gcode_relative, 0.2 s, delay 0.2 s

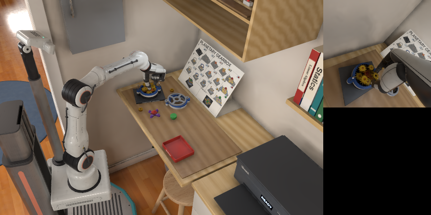R 512 416 99, 1 -1 -100, 77 64 0, 15, tips 21 41 176, 22 90 178, 9 64 90, -14 60 80, -31 59 73. Base. Camera 215 -1037 1245, 18 73 -67, 97 -23 1

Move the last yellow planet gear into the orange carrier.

G91 G1 X-0.3 Y0.3 Z-4.5 A0.0 B0.0 C0.0 S0.0
